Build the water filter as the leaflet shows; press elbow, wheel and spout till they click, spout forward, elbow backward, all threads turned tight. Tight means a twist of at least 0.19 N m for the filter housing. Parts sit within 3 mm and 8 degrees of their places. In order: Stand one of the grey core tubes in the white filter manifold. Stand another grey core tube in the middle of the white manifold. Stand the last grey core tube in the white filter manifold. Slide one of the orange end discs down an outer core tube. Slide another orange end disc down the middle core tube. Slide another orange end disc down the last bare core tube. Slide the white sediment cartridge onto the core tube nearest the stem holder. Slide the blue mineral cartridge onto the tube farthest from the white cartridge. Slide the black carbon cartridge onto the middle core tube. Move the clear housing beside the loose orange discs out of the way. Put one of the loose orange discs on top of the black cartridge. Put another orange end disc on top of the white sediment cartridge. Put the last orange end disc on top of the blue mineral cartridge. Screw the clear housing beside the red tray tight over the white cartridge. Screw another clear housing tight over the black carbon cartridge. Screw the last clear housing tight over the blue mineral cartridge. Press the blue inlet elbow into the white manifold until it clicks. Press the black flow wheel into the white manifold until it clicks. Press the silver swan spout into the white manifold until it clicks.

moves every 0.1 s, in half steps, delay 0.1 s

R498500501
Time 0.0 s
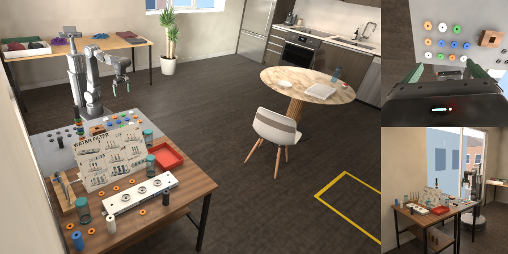C534 R385726682500600500433500426110e315665742

R498496501
R498488501e500490500
R500478500e500478500
R498470501e500468500
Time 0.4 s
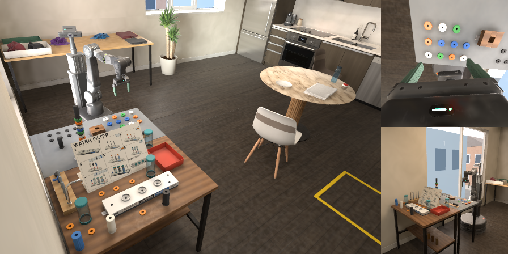C534 R385725682500600500433500426110e315664742

R498462501e500462500
R498452501e500458500
R500446500e500458500
R498452501e500458500
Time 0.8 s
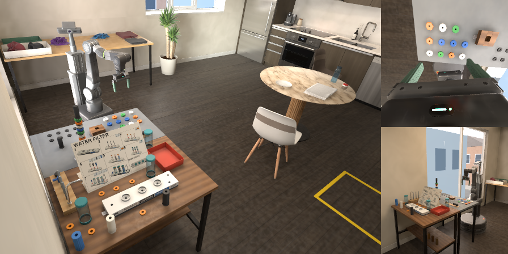C534 R385715682500600500433500426110e315657742

R498454501e500458500
R498458501e500458500
R500460500e500458500
R500458500e500458500
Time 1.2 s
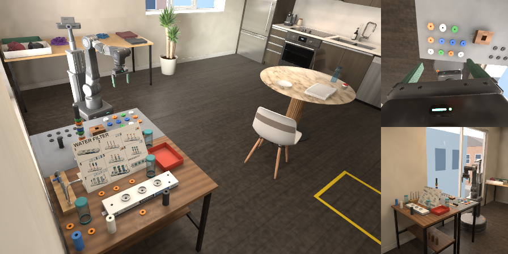C534 R385706682500600500433500426110e315647742

R498456501e500458500
R498458501e500458500
R498458501e500458500
R498458501e500458500
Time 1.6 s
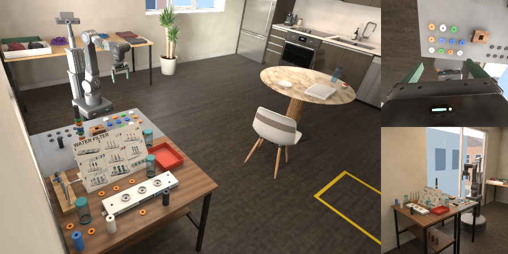C534 R385697682500600500433500426110e315638742

R498458501e500458500
R498456501e500458500
R500456500e500458500
R500458500e500458500
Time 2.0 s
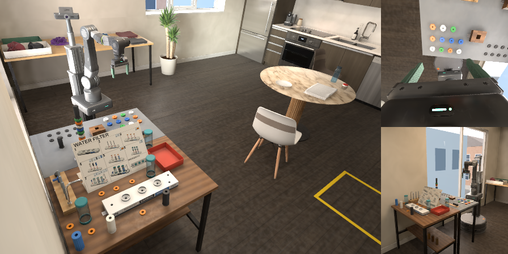C534 R385687682500600500433500426110e315629742

R498460501e500458500
R498458501e500458500
R498458501e500458500
R498458501e500458500
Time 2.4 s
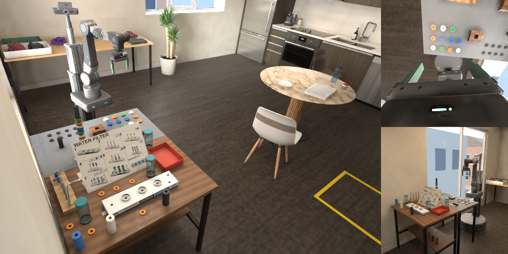C534 R385678682500600500433500426110e315620742

R498458501e500458500
R499460503e500458500
R499466503e500458500
R498474501e500466500
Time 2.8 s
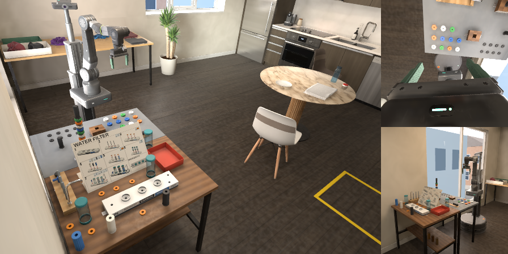C534 R385670682500600500433500426110e315611742

R498486501e500480500
R498494501
hold
hold
hold
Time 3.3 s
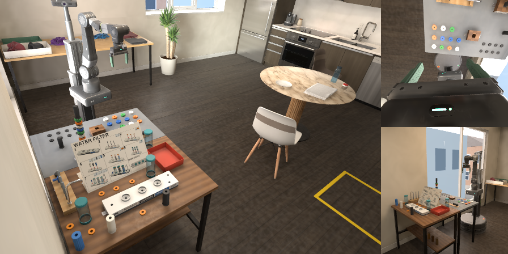C534 R385668682500600500433500426110e315606742

hold
B501502500
B502507499
B503514498
B504521497
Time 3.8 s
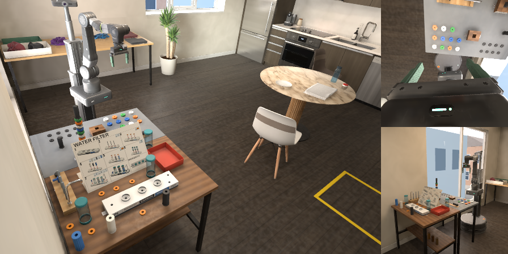C534 R386667683500600500433500426110e316606743

B506527496
B508532495
B509538494
B510543493
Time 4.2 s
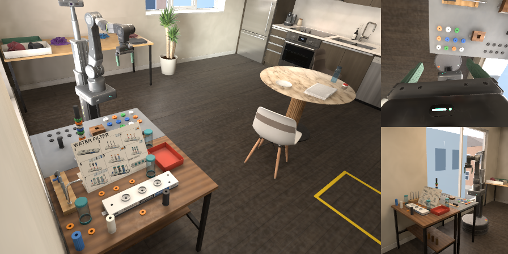C534 R396667689500600500432500427110e325606749

B511548493
B512552492
B513557492
B514561491
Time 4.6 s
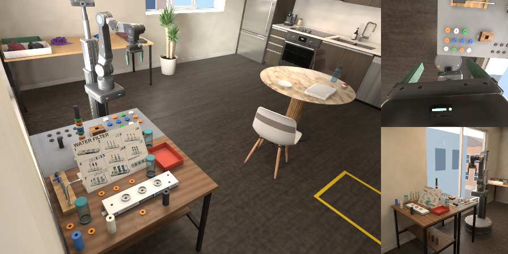C534 R412667699500600500430500429110e342606760

B515564490
B516566490
R500500500 B516568490
B517570490
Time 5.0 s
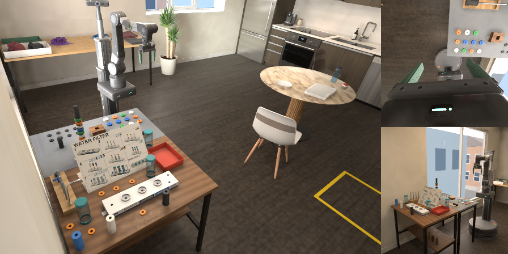C534 R434667711500600500428500431110e365606774

B517571489
B517572489
B517572489
B517571489
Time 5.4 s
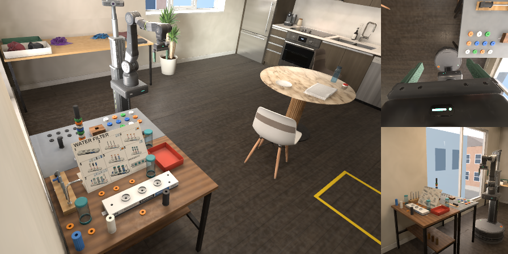C534 R459667724500600500426500433110e392606789

B516569489
B516568490
B515566491
B515563491
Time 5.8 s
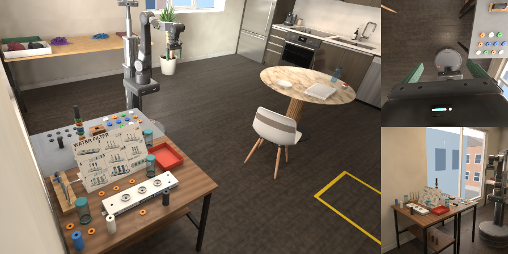C534 R483667736500600500424500435110e418606803

B514559491
B513555491
B512551492
B511547493
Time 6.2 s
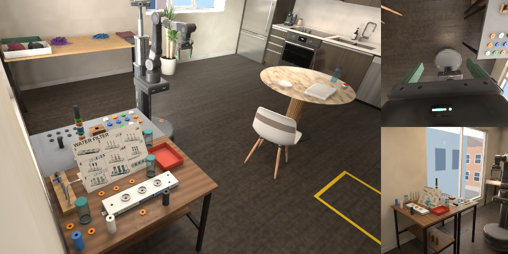C534 R504668746500600500422500437110e441606815

B510542494
B508536495
B507530495
B506525496
